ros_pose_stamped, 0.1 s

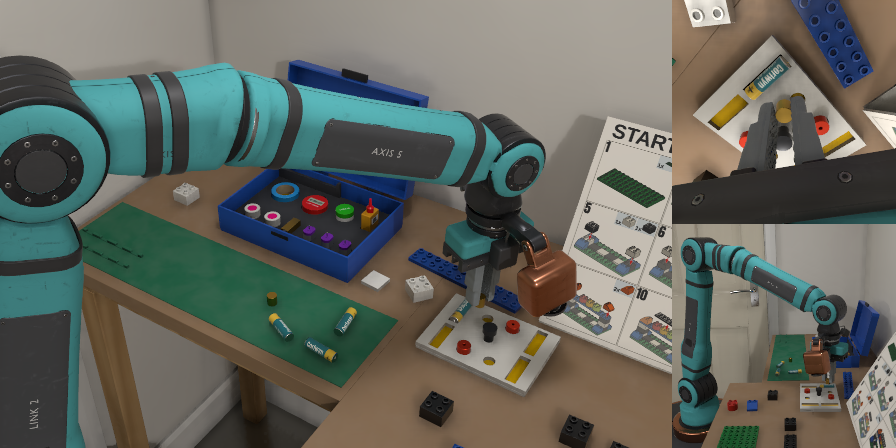R 616 -317 837, -1 1 -100, 87 -49 -1, 14. Camera -196 -624 1582, 67 45 -59, 56 -83 0
pose: {position: {x: 0.6159, y: -0.3175, z: 0.8367}, orientation: {x: -0.864, y: -0.504, z: -0.001, w: 0.006}}
gripper: {position: 0.0138}

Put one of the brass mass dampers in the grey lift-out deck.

pose: {position: {x: 0.6207, y: -0.3357, z: 0.8228}, orientation: {x: -0.862, y: -0.506, z: 0.001, w: 0.001}}
gripper: {position: 0.0076}
